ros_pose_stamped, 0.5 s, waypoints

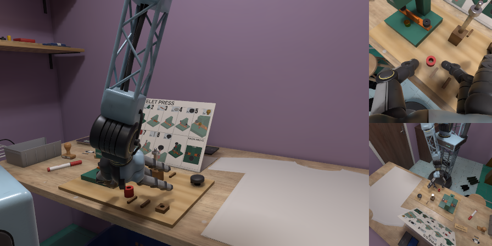R 551 350 71, 45 53 -72, 77 -64 0, 55, tips 0 -41 176, 30 123 159, 0 38 178, -30 125 157. Base. Camera 140 -244 405, 73 65 -21, 66 -75 0
pose: {position: {x: 0.5510, y: 0.3504, z: 0.0711}, orientation: {x: -0.838, y: -0.394, z: -0.342, w: 0.158}}
gripper: {position: 0.0550}
thumb: {thumb_x: 0.0000, thumb_y: -0.0406, thumb_z: 0.1758}
index: {index_x: 0.0303, index_y: 0.1225, index_z: 0.1590}
middle: {middle_x: 0.0000, middle_y: 0.0377, middle_z: 0.1779}
ring: {ring_x: -0.0303, ring_y: 0.1248, ring_z: 0.1569}
base: {forward: 0.0000, left: 0.0000, turn_left: 0.000}

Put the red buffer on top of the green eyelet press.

pose: {position: {x: 0.5523, y: 0.3484, z: 0.0684}, orientation: {x: -0.838, y: -0.395, z: -0.340, w: 0.161}}
gripper: {position: 0.0547}
thumb: {thumb_x: 0.0000, thumb_y: -0.0409, thumb_z: 0.1760}
index: {index_x: 0.0303, index_y: 0.1249, index_z: 0.1567}
middle: {middle_x: 0.0000, middle_y: 0.0376, middle_z: 0.1780}
ring: {ring_x: -0.0303, ring_y: 0.1240, ring_z: 0.1570}
